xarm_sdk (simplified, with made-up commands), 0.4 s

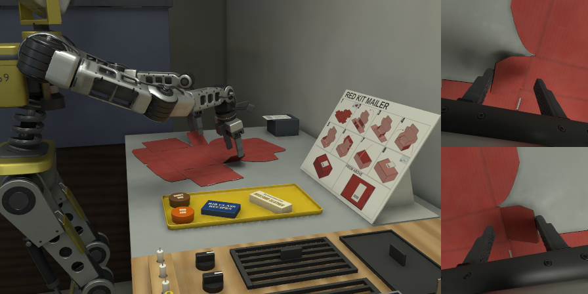R 611 -24 57, 26 13 -96, 17 -98 -9, 67. L 555 278 56, 15 -6 -99, 19 -98 9, 67. Base. Camera 140 -1295 465, 30 91 -28, 95 -32 -1
right.set_servo_cartesian([611.4, -24.3, 57.0, -174.8, -16.2, 8.4])
right.set_gripper_position(522)
left.set_servo_cartesian([555.4, 277.5, 55.8, 175.0, -8.1, 11.5])
left.set_gripper_position(518)
base.move(0.0, 0.0, 0.0)

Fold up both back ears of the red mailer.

right.set_servo_cartesian([602.7, 25.6, 79.7, -171.3, -16.0, 7.8])
right.set_gripper_position(512)
left.set_servo_cartesian([564.2, 227.0, 78.1, 171.3, -8.0, 11.5])
left.set_gripper_position(509)
base.move(-0.1, 0.0, 0.0)
